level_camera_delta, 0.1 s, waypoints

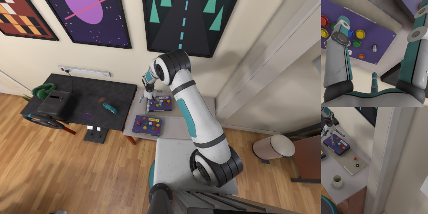R -75 877 548, 0 100 0, -88 0 48, 158, tips 0 -92 147, 113 -37 129, 53 73 147, -53 73 147, -111 -36 131. Camera 970, 0 87 48, 100 0 0

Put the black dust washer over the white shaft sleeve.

R514490500500501500493t500509500i500500500m496494500r504494500l498499498
